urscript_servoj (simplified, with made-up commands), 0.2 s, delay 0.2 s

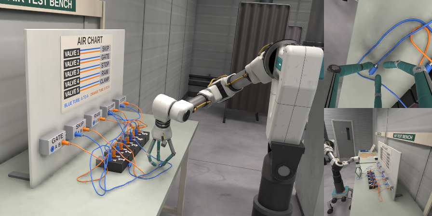R joints 46 50 -78 123 44 -101 80, 444 -261 29, 8 -30 -95, 98 -14 12, 26, tips 0 -19 199, 17 10 199, -17 10 199. Torso joints 484. Base. Camera 183 948 607, 21 -94 -26, -97 -23 7
servoj([0.7987, 0.8719, -1.3625, 2.1491, 0.7722, -1.7693, 1.3968])
rq_move(216)
set_thumb([0.000, -0.019, 0.199])
set_index([0.017, 0.010, 0.199])
set_middle([-0.017, 0.010, 0.199])
set_torso([0.484])
set_base([0.000, 0.000, 0.0000])

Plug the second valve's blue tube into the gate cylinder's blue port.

servoj([0.7776, 0.8681, -1.3750, 2.1280, 0.7354, -1.7353, 1.3977])
set_thumb([0.000, -0.020, 0.200])
set_base([0.000, 0.000, 0.0002])
